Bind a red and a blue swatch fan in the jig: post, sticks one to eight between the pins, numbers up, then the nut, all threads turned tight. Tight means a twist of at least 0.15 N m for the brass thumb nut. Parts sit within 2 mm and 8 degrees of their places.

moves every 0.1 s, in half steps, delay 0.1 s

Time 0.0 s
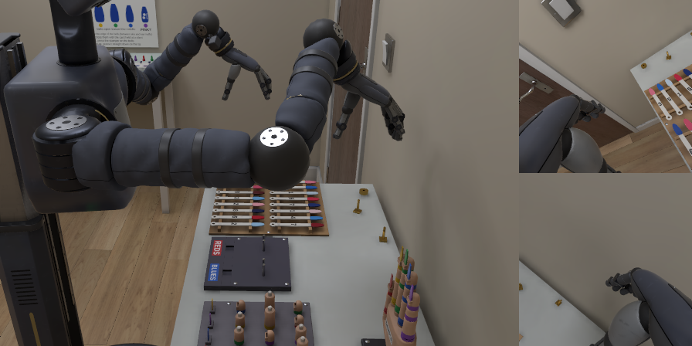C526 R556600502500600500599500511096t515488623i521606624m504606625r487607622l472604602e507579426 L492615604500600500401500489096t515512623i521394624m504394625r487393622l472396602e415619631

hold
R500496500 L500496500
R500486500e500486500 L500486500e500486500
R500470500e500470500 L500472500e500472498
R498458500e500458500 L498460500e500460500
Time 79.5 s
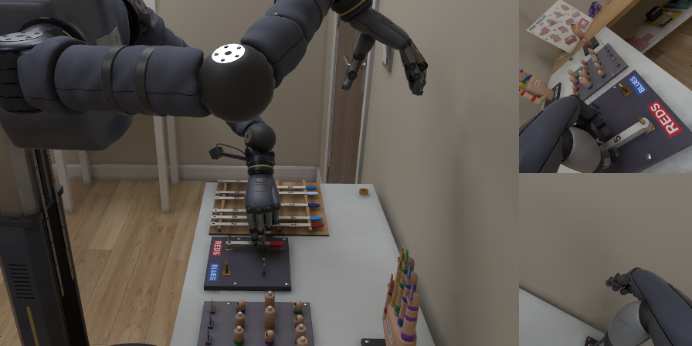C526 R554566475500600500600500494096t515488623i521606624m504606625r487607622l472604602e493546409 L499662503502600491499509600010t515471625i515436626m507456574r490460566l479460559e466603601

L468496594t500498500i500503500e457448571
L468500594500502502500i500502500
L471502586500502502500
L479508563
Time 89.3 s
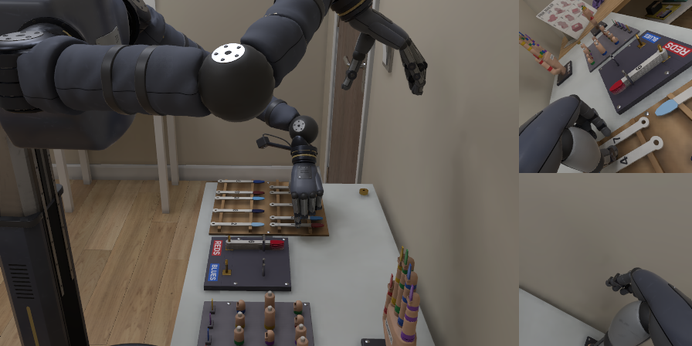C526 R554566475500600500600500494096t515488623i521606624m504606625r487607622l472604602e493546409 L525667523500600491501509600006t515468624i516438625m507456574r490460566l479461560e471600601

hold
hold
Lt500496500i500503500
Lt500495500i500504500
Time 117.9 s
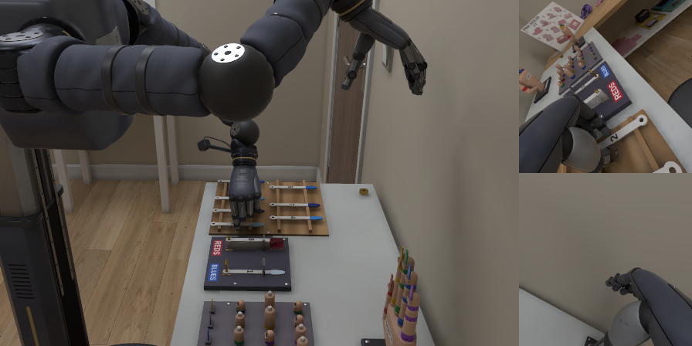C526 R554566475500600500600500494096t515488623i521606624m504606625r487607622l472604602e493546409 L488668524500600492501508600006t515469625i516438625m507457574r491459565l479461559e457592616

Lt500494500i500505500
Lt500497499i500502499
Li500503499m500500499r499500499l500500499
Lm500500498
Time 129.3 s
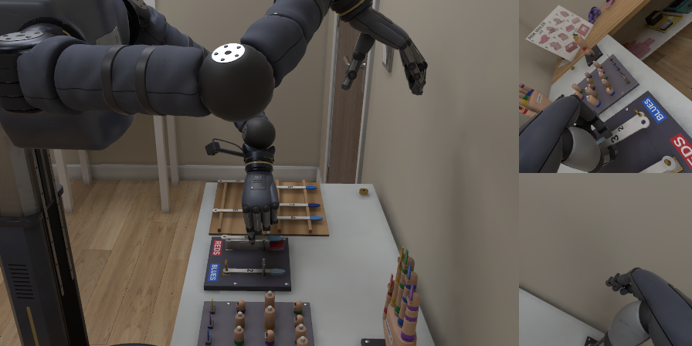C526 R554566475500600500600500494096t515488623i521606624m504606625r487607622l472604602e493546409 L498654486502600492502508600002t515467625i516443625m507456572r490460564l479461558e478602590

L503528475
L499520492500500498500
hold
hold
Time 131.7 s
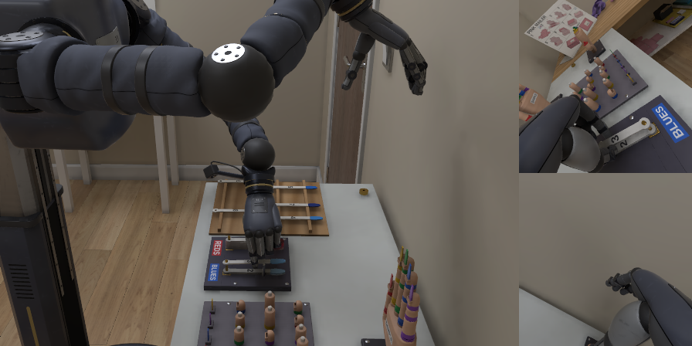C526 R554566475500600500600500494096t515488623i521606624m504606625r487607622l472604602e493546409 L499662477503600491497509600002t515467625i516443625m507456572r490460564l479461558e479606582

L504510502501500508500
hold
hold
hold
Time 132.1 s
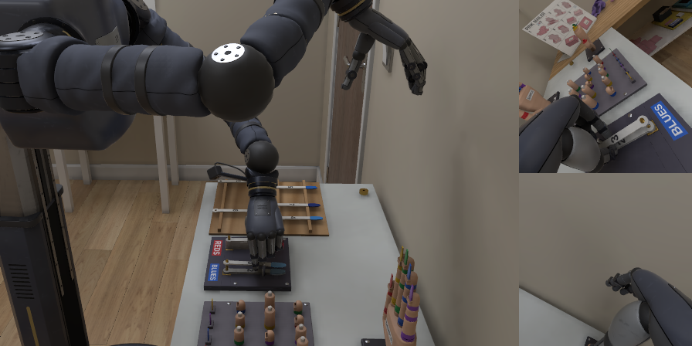C526 R554566475500600500600500494096t515488623i521606624m504606625r487607622l472604602e493546409 L499663478500600491497509600002t515467625i516443625m507456572r490460564l479461558e479606581

hold
L500508500501500506500
L502516500
L498516500499500494500
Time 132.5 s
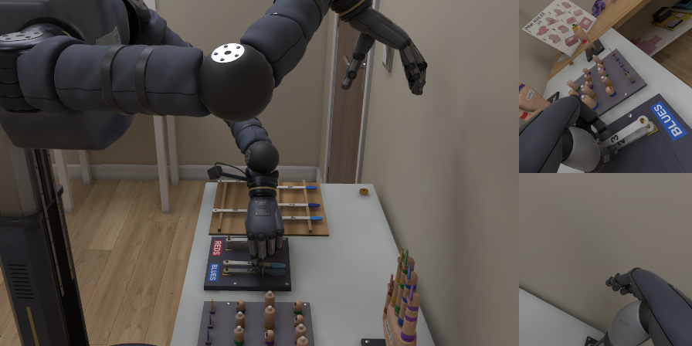C526 R554566475500600500600500494096t515488623i521606624m504606625r487607622l472604602e493546409 L499664478498600491497508600002t515467625i516443625m507456572r490460564l479461558e479606581

L492512499498500482500i500501500m500500499
L494506501500500486500t500499500m500500499
Lt500501500i500499500m500500501
L500500500500500498500t500503500i500498500m500500501
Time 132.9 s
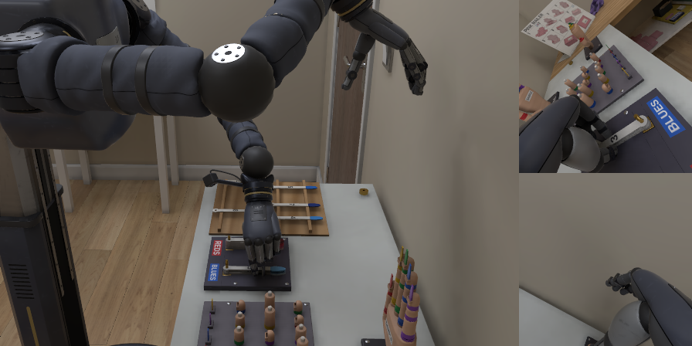C526 R554566475500600500600500494096t515488623i521606624m504606625r487607622l472604602e493546409 L499667478506599491498509600002t514467625i516443626m507456571r490460564l479461558e477608581

Lt500504500i499497500
Lt500505500i499496500
hold
Lt501504500
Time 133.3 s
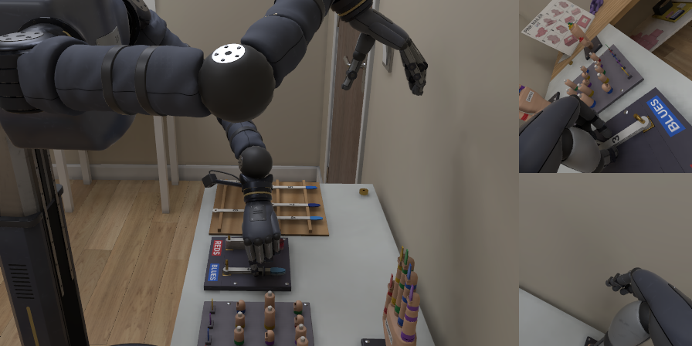C526 R554566475500600500600500494096t515488623i521606624m504606625r487607622l472604602e493546409 L499667478506599491498509600007t514470624i515440626m507456572r490460564l479461558e477608581

hold
hold
L500498500t500502500
L500490500
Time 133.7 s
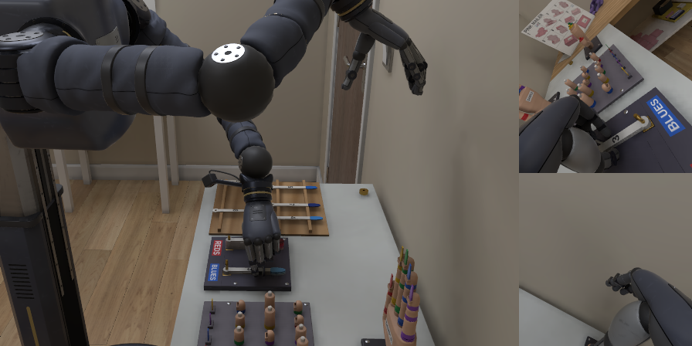C526 R554566475500600500600500494096t515488623i521606624m504606625r487607622l472604602e493546409 L499667478506599491498509600011t515473624i515438626m507456573r490460564l479461558e477608581

L500476502t500499500i500498499
L505456511t500497500i500498500m500500501r500500501l500500501
L513446527500500502500r500500502
L526462556500500504500t500498500l500500502
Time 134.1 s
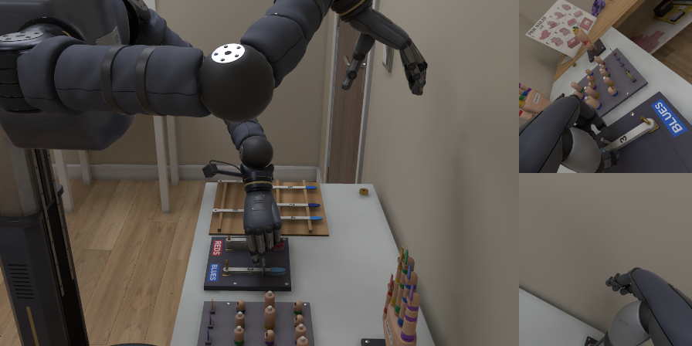C526 R554566475500600500600500494096t515488623i521606624m504606625r487607622l472604602e493546409 L500659479506599491498509600011t515472624i515437625m507456573r490460564l479461558e478606583

L539486580500502504500t500497500i500501500m499500501
L544496592i500503499m499500500l501500500
L544500594498502502500i500501500m500500501
L544500592500502504500i500502500m500500499l500500499
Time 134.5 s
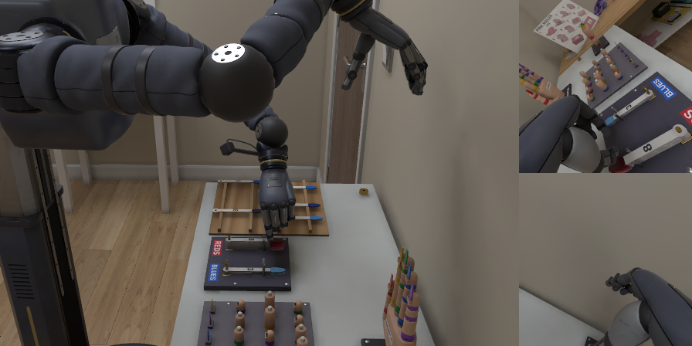C526 R554566475500600500600500494096t515488623i521606624m504606625r487607622l472604602e493546409 L508656497504600491498509600007t515469624i515438625m506456574r490460566l479461559e477598595

L544500592500502504500i500499500m500500501l500500501
L544500592500502504500l500500501
L542502592i500499500m500500501
L541506584500502502500
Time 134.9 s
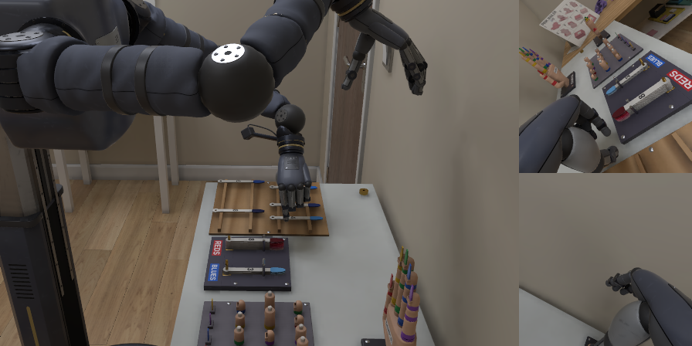C526 R554566475500600500600500494096t515488623i521606624m504606625r487607622l472604602e493546409 L518656518502600491500509600007t515469624i516438625m506456575r490460566l479461560e473592605

L536512575500502502500e493490513
L523524548e498496504
L511530523
L503522506
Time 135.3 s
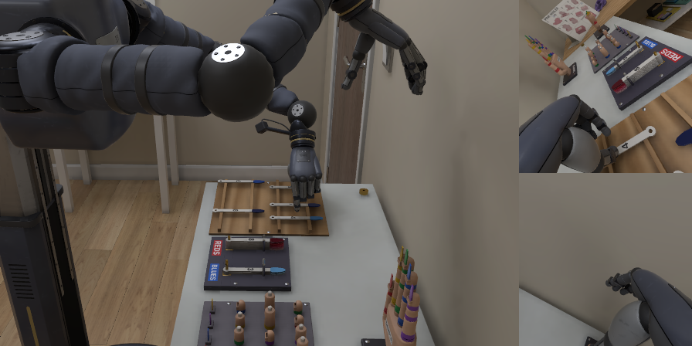C526 R554566475500600500600500494096t515488623i521606624m504606625r487607622l472604602e493546409 L524660531500600491500509600007t515469624i516437625m506456575r490460566l479461560e471590609

hold
L500500500
hold
L500502500
L500516498500502502500
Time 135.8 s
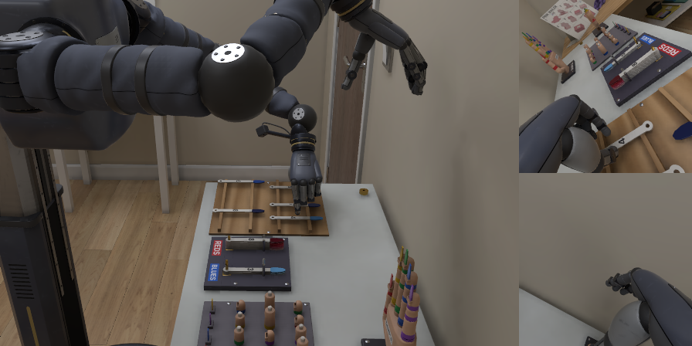C526 R554566475500600500600500494096t515488623i521606624m504606625r487607622l472604602e493546409 L525662532500600491500509600007t515469624i516437625m506456575r490460566l479461560e471591608

L500530498
L500530498
L500522498
hold
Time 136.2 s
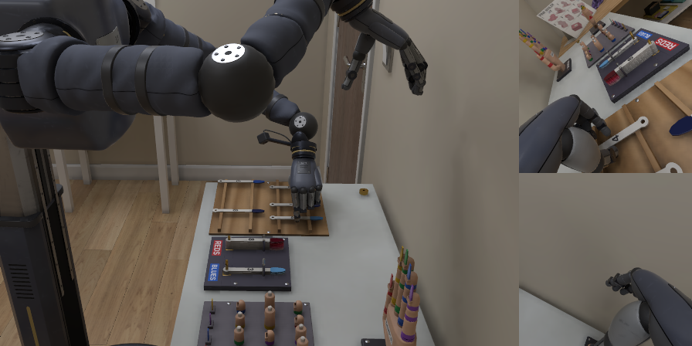C526 R554566475500600500600500494096t515488623i521606624m504606625r487607622l472604602e493546409 L525667531499600491501509600007t515469624i516437625m506456575r490460566l479461560e471594606

hold
Lt500496500i500504500
Lt500495500
Li500505500
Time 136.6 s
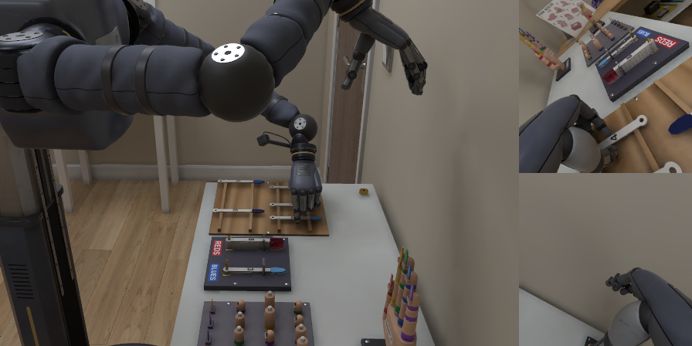C526 R554566475500600500600500494096t515488623i521606624m504606625r487607622l472604602e493546409 L525668531499600491501509600004t515467624i516439626m506456575r490460566l479461560e471594605

Lt500496500i501505500
Lt500498499i500502499m500500499l500500499
Lm500500498r500500499
Lr500500498l500500498
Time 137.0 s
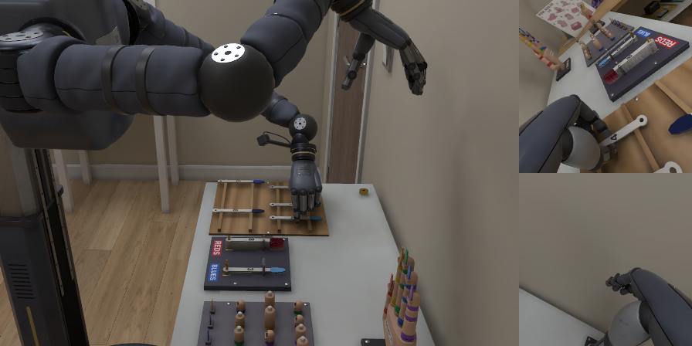C526 R554566475500600500600500494096t515488623i521606624m504606625r487607622l472604602e493546409 L525668531500600491501509600002t515466625i516441626m506456574r490460566l479461559e471594605

L500492500m500500498
L500480500
L495456492
L490438479
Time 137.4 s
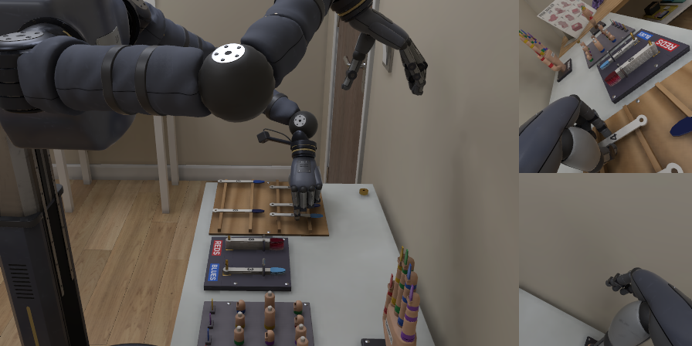C526 R554566475500600500600500494096t515488623i521606624m504606625r487607622l472604602e493546409 L525665531499600491501509600002t515466624i516441625m506456572r490460564l478461558e471593606

L477444452500500498500
L464460427
L458478412500500498500e522500480
L456494408
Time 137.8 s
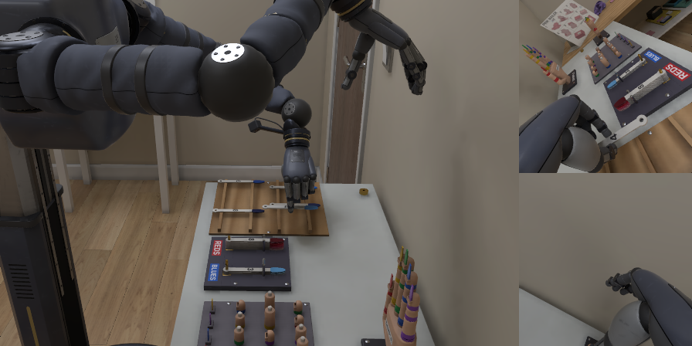C526 R554566475500600500600500494096t515488623i521606624m504606625r487607622l472604602e493546409 L519654519501600491501509600002t515466624i516441625m506456572r490460564l478461558e473590607

L454500406
L452500407
L454500406500500498500
L456502408
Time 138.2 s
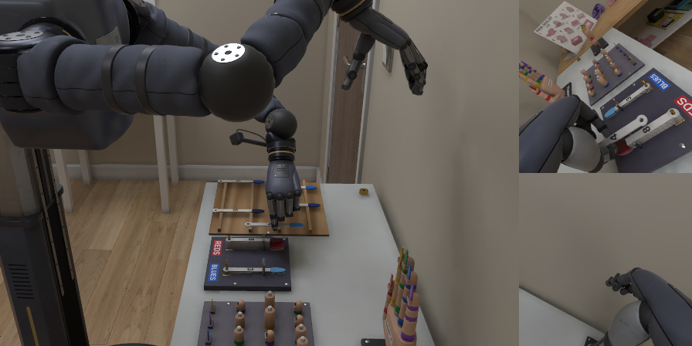C526 R554566475500600500600500494096t515488623i521606624m504606625r487607622l472604602e493546409 L509654499501600492501508600002t515466624i516441625m506456572r490460564l478461558e478594599

L458506414500500498500
L462512424
L472520449
L485526473
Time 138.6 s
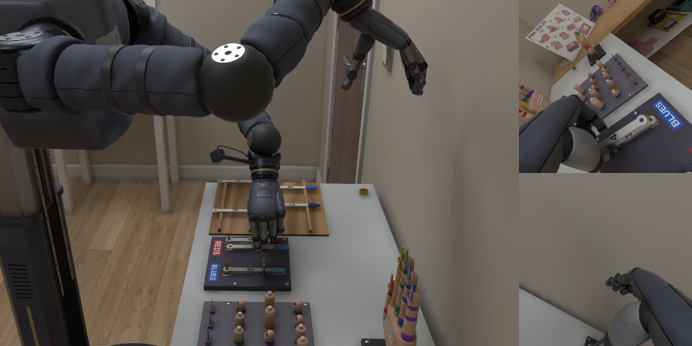C526 R554566475500600500600500494096t515488623i521606624m504606625r487607622l472604602e493546409 L500656480502600492502508600002t515466624i516441625m506456572r490460564l478461558e481601586

L495518489
hold
hold
hold
L498504500500498498500
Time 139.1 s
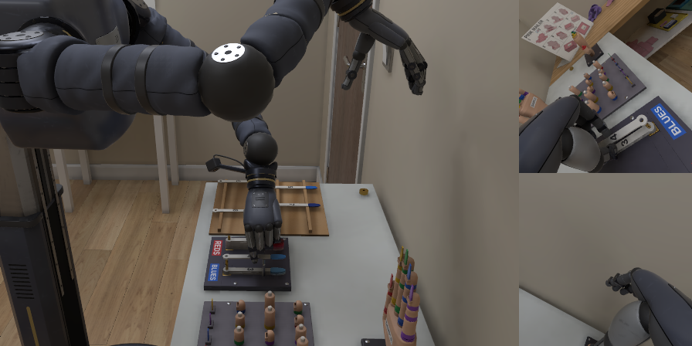C526 R554566475500600500600500494096t515488623i521606624m504606625r487607622l472604602e493546409 L499659478502600492501508600002t515466624i516441625m506456572r490460564l478461558e481603583

L498508500
L500508500
L500506498
L500504498
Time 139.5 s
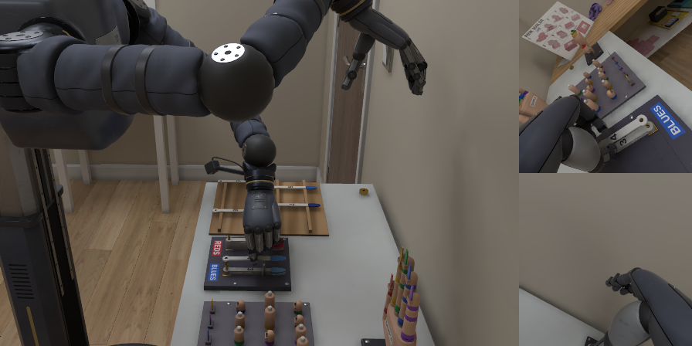C526 R554566475500600500600500494096t515488623i521606624m504606625r487607622l472604602e493546409 L499660478503600491501509600002t515466624i516441625m506456572r490460564l478461558e480604583

L500502496
L502502500
hold
L500500504
